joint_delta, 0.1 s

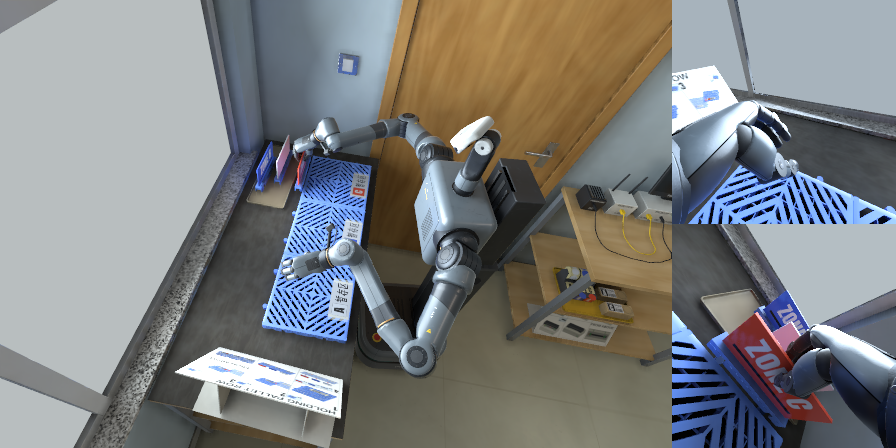R joints 12 76 -16 113 48 -64 28, 574 -425 934, 0 -23 -97, 100 6 -2, 0, tips 17 39 123, 24 57 124, 6 54 125, -13 51 120. L joints 31 67 -47 135 13 -74 121, 566 152 992, 43 -40 -81, -80 -58 -14, 30, tips 17 -23 124, 26 -70 125, 6 -70 125, -15 -71 121. Torso joints 625. Base. Camera 493 752 1996, -5 -61 -79, -100 -2 8

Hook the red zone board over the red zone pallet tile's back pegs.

R498495495499491503503501t503527487i499484493m500491495r500496499 L499501500500500500500499t500500500i500500500m500500500r500500500 B500500500
